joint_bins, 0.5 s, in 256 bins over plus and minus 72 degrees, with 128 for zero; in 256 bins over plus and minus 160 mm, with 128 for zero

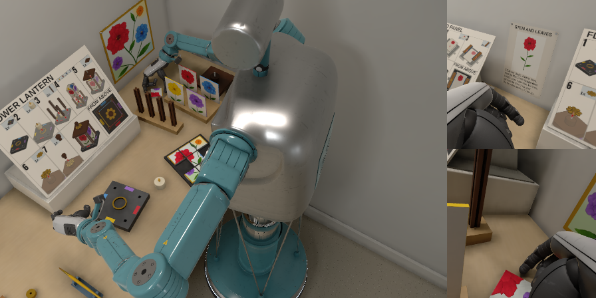R joints 47 21 -7 34 64 -67 -50, 562 -295 15, -18 32 -93, 87 49 0, 40, tips 15 9 125, 15 84 125, 7 44 74. L joints 21 92 -51 118 -15 -16 164, 461 372 204, 44 -65 -61, -83 -56 0, 39, tips 15 -10 125, 15 -83 126, 6 -44 74. Torso joints 384. Base. Camera -170 765 1279, 23 -56 -80, -93 -37 -2

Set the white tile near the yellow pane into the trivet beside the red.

129 128 128 125 128 128 127 90 129 131 128 128 123 128 128 128 128 128 128 128 128 128 128 128 104 128 128 128 128 128 128 128 128 128 128 128 128 128
